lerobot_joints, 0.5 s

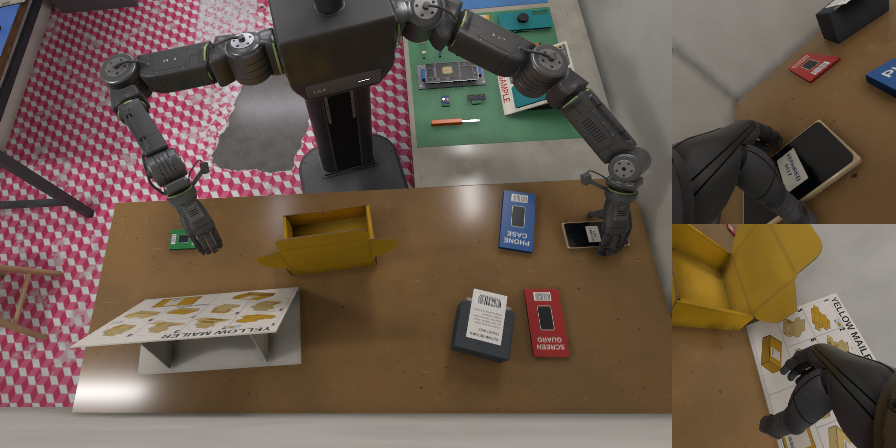R joints 99 103 -98 125 78 -49 -2, 422 -407 147, 15 -16 -98, 90 42 7, 55, tips 13 5 104, 18 73 105, 3 73 105, -11 74 102, -23 76 91. L joints 64 56 -67 38 108 -50 -41, 605 530 12, 1 -7 -100, -98 18 -2, 81, tips 13 12 102, 17 -91 103, 4 -91 104, -10 -91 101, -24 -90 85. Torso joints 661. Base. Camera 863 -85 1089, -39 -2 -92, 21 97 -11
{"right_j1.pos": 98.7, "right_j2.pos": 103.2, "right_j3.pos": -98.5, "right_j4.pos": 125.4, "right_j5.pos": 78.0, "right_j6.pos": -49.3, "right_j7.pos": -2.5, "right_grip.pos": 69, "right_thumb_x.pos": 12.5, "right_thumb_y.pos": 5.2, "right_thumb_z.pos": 104.5, "right_index_x.pos": 17.9, "right_index_y.pos": 73.1, "right_index_z.pos": 105.0, "right_middle_x.pos": 3.1, "right_middle_y.pos": 73.5, "right_middle_z.pos": 105.0, "right_ring_x.pos": -10.6, "right_ring_y.pos": 73.6, "right_ring_z.pos": 101.9, "right_little_x.pos": -23.0, "right_little_y.pos": 75.5, "right_little_z.pos": 91.5, "left_j1.pos": 63.8, "left_j2.pos": 55.9, "left_j3.pos": -67.1, "left_j4.pos": 38.1, "left_j5.pos": 108.4, "left_j6.pos": -49.8, "left_j7.pos": -41.4, "left_grip.pos": 100, "left_thumb_x.pos": 12.6, "left_thumb_y.pos": 12.4, "left_thumb_z.pos": 102.4, "left_index_x.pos": 17.5, "left_index_y.pos": -90.5, "left_index_z.pos": 103.3, "left_middle_x.pos": 3.8, "left_middle_y.pos": -91.3, "left_middle_z.pos": 104.1, "left_ring_x.pos": -10.4, "left_ring_y.pos": -91.3, "left_ring_z.pos": 101.1, "left_little_x.pos": -23.7, "left_little_y.pos": -89.7, "left_little_z.pos": 84.6, "t1.pos": 661.0, "forward.pos": 0.0, "left.pos": 0.0, "turn_left.pos": 0.0}

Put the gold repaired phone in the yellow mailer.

{"right_j1.pos": 98.7, "right_j2.pos": 103.1, "right_j3.pos": -98.5, "right_j4.pos": 125.4, "right_j5.pos": 77.9, "right_j6.pos": -49.3, "right_j7.pos": -2.4, "right_grip.pos": 69, "right_thumb_x.pos": 12.4, "right_thumb_y.pos": 4.9, "right_thumb_z.pos": 104.5, "right_index_x.pos": 17.4, "right_index_y.pos": 73.0, "right_index_z.pos": 105.7, "right_middle_x.pos": 3.1, "right_middle_y.pos": 72.8, "right_middle_z.pos": 105.0, "right_ring_x.pos": -10.6, "right_ring_y.pos": 73.8, "right_ring_z.pos": 101.9, "right_little_x.pos": -22.9, "right_little_y.pos": 75.6, "right_little_z.pos": 91.9, "left_j1.pos": 63.6, "left_j2.pos": 55.3, "left_j3.pos": -66.9, "left_j4.pos": 37.1, "left_j5.pos": 108.6, "left_j6.pos": -49.7, "left_j7.pos": -42.1, "left_grip.pos": 100, "left_thumb_x.pos": 12.5, "left_thumb_y.pos": 7.4, "left_thumb_z.pos": 104.4, "left_index_x.pos": 17.5, "left_index_y.pos": -86.5, "left_index_z.pos": 105.3, "left_middle_x.pos": 3.7, "left_middle_y.pos": -87.4, "left_middle_z.pos": 105.9, "left_ring_x.pos": -10.4, "left_ring_y.pos": -87.3, "left_ring_z.pos": 102.1, "left_little_x.pos": -23.7, "left_little_y.pos": -84.7, "left_little_z.pos": 87.6, "t1.pos": 661.0, "forward.pos": 0.0, "left.pos": 0.0, "turn_left.pos": 0.0}
